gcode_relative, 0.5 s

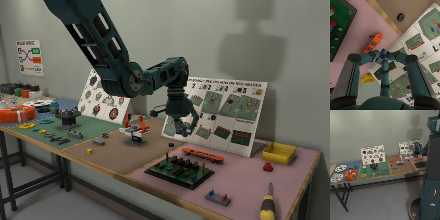R 572 154 106, 49 16 -86, 77 39 51, 15, tips 0 -23 153, 11 6 149, -11 6 149. Base. Camera -70 -545 414, 59 77 -24, 79 -61 -2

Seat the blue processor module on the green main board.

G91 G1 X-37.4 Y-37.0 Z-5.9 A-18.6 B3.3 C30.7 S0.4
